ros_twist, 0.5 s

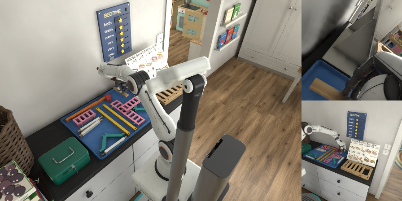R 736 -273 77, 0 0 -100, -6 -100 0, 4, tips 21 53 176, 34 75 178, 9 80 178, -15 60 79, -31 60 72. Base. Camera -239 529 1086, 48 -57 -67, -75 -66 2

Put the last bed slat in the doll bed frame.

twist: {linear: {x: -0.170, y: -0.070, z: 0.058}, angular: {x: 0.38, y: 0.56, z: 0.07}}
gripper: {position: 0.000}
thumb: {thumb_x: 0.000, thumb_y: 0.000, thumb_z: 0.000}
index: {index_x: 0.000, index_y: 0.000, index_z: 0.000}
middle: {middle_x: 0.000, middle_y: 0.000, middle_z: 0.000}
ring: {ring_x: 0.000, ring_y: 0.000, ring_z: 0.000}
little: {little_x: 0.000, little_y: 0.000, little_z: 0.000}
cmd_vel: {linear: {x: 0.000, y: 0.000}, angular: {z: 0.000}}
